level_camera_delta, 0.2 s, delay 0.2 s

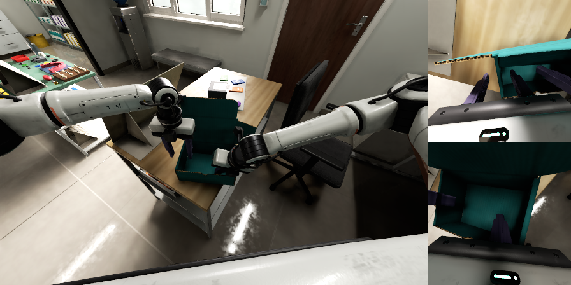R 15 515 285, -32 91 27, 94 34 -3, 0. L -127 451 323, 0 100 0, 99 0 -11, 62. Base. Head -7 50. Camera 1332, 0 76 65, 100 0 0

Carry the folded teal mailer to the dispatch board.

R503510499499500498501 L500525501500499500500 B500500500
